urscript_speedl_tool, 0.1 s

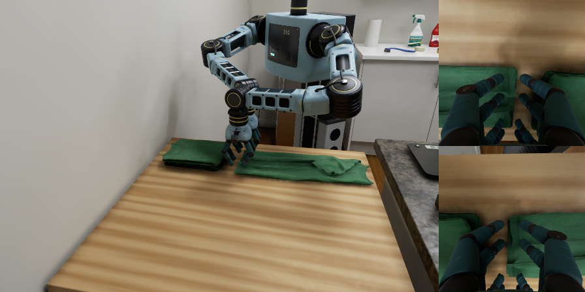R 86 539 1126, 0 100 -1, 97 0 -22, 23, tips 19 -20 131, 19 20 131, -19 20 131, -19 -20 131. L 55 529 1011, 1 100 1, -97 1 22, 25, tips 19 20 131, 19 -21 131, -19 -20 131, -19 20 131. Base. Camera 1425, -1 43 90, 100 2 0

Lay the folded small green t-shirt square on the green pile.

speedl(in_tool([0.004, -0.003, 0.019, 0.00, 0.00, 0.00]), a=5) # right
rq_move(201) # right
set_thumb([0.000, 0.000, 0.000]) # right
set_index([0.000, 0.000, 0.000]) # right
set_middle([0.000, 0.000, 0.000]) # right
set_ring([0.000, 0.000, 0.000]) # right
speedl(in_tool([0.000, 0.001, 0.043, 0.00, 0.00, 0.00]), a=5) # left
rq_move(198) # left
set_thumb([0.000, 0.000, 0.000]) # left
set_index([0.000, 0.000, 0.000]) # left
set_middle([0.000, 0.000, 0.000]) # left
set_ring([0.000, 0.000, 0.000]) # left
set_base([0.000, 0.000, 0.00])
